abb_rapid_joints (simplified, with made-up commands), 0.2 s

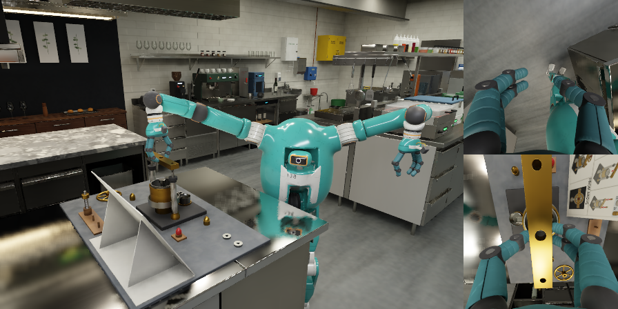R joints 121 91 -108 47 116 -101 24, 424 -616 272, 13 12 -98, 71 -70 1, 29, tips 0 -24 145, 12 23 146, -12 23 147. L joints 128 99 -104 109 -65 95 -42, 364 384 217, -1 0 -100, 27 -96 0, 40, tips 0 29 145, 12 -28 146, -12 -28 146. Torso joints 486. Base. Camera 1593 -232 658, -95 -7 -30, -8 100 0
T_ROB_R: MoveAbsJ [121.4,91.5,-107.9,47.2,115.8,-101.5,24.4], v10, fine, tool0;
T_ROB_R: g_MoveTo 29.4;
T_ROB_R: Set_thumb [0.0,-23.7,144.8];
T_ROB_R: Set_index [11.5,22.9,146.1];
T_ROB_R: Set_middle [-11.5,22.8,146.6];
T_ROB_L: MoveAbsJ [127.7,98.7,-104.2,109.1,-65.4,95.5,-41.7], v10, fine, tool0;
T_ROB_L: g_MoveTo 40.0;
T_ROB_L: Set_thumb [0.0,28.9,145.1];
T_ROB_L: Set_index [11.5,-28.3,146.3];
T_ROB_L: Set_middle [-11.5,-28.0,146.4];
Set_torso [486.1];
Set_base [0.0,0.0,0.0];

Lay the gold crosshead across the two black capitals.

T_ROB_R: MoveAbsJ [121.8,91.3,-107.7,47.1,115.7,-101.9,24.5], v20, fine, tool0;
T_ROB_R: g_MoveTo 14.5;
T_ROB_R: Set_thumb [0.0,9.4,128.2];
T_ROB_R: Set_index [11.5,-2.4,135.9];
T_ROB_R: Set_middle [-11.5,-4.4,135.5];
T_ROB_L: MoveAbsJ [127.5,98.8,-104.3,109.1,-65.4,95.4,-41.9], v10, fine, tool0;
T_ROB_L: g_MoveTo 40.2;
T_ROB_L: Set_thumb [0.0,29.0,145.1];
T_ROB_L: Set_index [11.5,-28.4,146.3];
T_ROB_L: Set_middle [-11.5,-28.1,146.4];
Set_base [-0.1,-0.1,0.0];
